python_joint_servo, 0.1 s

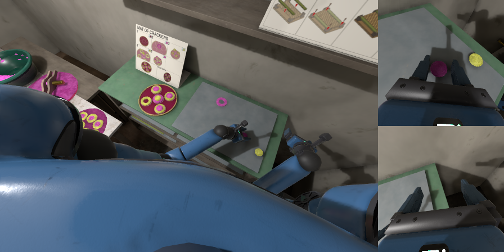R joints 40 -11 130 13 -67 166, 442 -460 159, 73 -34 -59, -43 -91 0, 94. L joints -46 8 89 20 -45 155, 443 -243 54, 37 -74 -57, -90 -44 0, 53. Torso joints 668. Camera 89 15 772, 41 11 -91, 25 -97 0
right.servo_j([0.700, -0.199, 2.276, 0.229, -1.161, 2.893])
right.gripper.move(0.094)
left.servo_j([-0.807, 0.138, 1.555, 0.357, -0.777, 2.705])
left.gripper.move(0.053)
torso.move(0.668)

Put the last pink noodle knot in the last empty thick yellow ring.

right.servo_j([0.700, -0.200, 2.277, 0.229, -1.161, 2.894])
left.servo_j([-0.804, 0.144, 1.510, 0.384, -0.745, 2.669])
left.gripper.move(0.042)
